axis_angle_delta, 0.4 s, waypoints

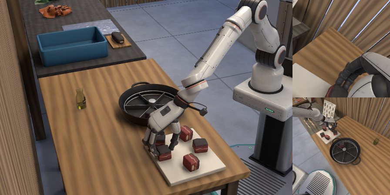R 780 -15 65, -1 -1 -100, 91 -42 0, 45, tips 22 35 176, 34 102 178, 9 102 177, -14 57 91, -30 56 82. Camera 1654 835 1042, -58 -63 -52, -72 69 -2

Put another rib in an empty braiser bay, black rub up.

position: -0.1 -0.2 2.8; gripper: 2.9; thumb: 0.0 0.7 -0.1; index: 0.0 -0.3 0.0; middle: 0.0 -0.4 -0.1; ring: 0.0 0.1 -0.6; little: 0.1 0.1 -0.5
